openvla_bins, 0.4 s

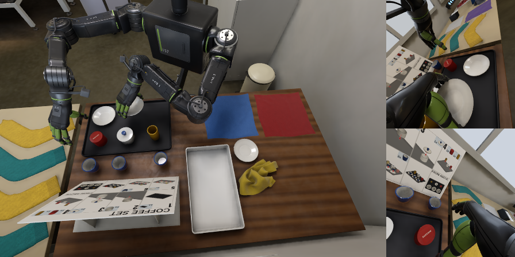R -474 6 719, -1 45 89, -28 85 -44, 96, tips 15 -15 121, 21 109 122, 4 109 124, -13 110 120, -28 108 100. L -293 -105 824, -2 46 89, 69 -64 34, 96, tips 16 18 119, 22 -107 123, 4 -101 125, -13 -98 122, -28 -106 101. Base. Camera 802, 1 -44 -90

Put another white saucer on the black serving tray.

128 128 128 128 128 128 255 128 128 128 128 128 128 128 128 128 128 128 128 128 128 128 105 129 148 128 130 130 244 128 128 128 128 128 128 128 128 128 128 128 128 128 128 128 128 128 128
